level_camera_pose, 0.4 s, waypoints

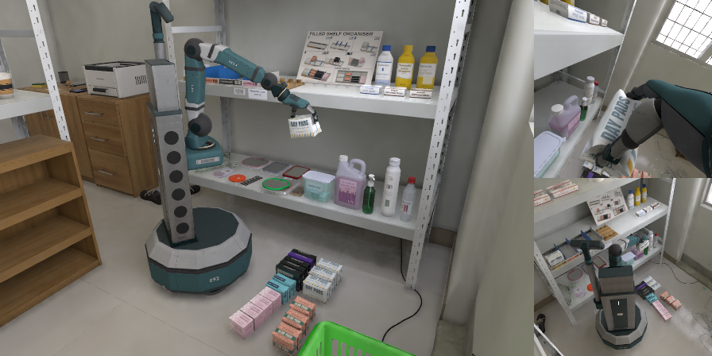R 170 407 1586, 31 92 23, 80 -13 -58, 96, tips 15 -18 120, 21 100 125, 4 99 125. Base. Camera 1253, 0 40 92, 100 1 0
R542602646531592523580487442096t500500500i500500500m500500500 B500500500

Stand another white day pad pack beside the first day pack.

R543571651525594525584492446088t500503501i500496501m500496500
